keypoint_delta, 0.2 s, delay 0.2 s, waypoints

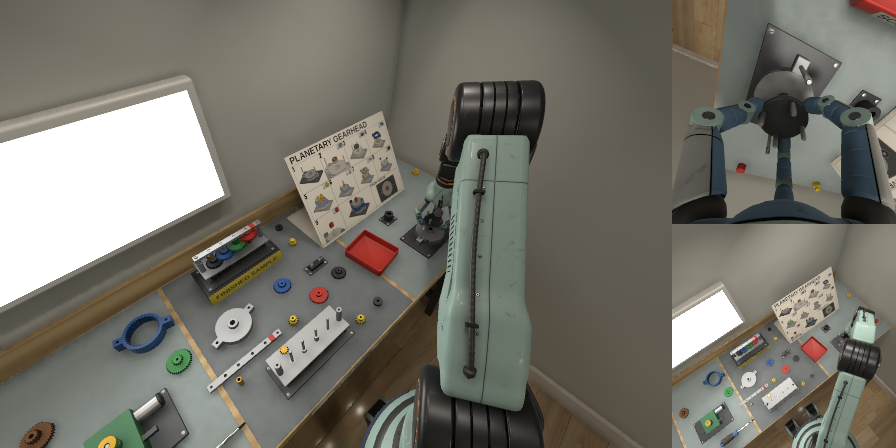R 302 638 634, 1 100 2, -62 -1 79, 51, tips 0 -34 146, 29 17 146, -29 17 146. Base. Head -43 46. Camera 715, 0 72 69, 100 0 0

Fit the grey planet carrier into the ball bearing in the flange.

R500510501491500510509501487t500517494i480489491m521487491 B500500500 E501500
